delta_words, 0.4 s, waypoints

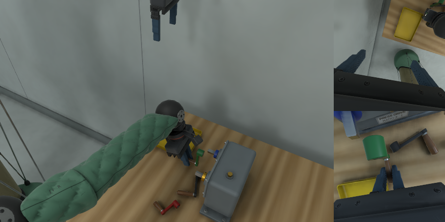R 82 787 552, 32 94 -13, -48 4 -88, 14. L 0 436 814, 0 100 0, -42 0 -91, 110. Camera 821, 1 71 71, 100 -1 0

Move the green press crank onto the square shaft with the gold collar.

R left 46 up 7 near 81 tipnear 22 tipleft 14 close 14 L right 0
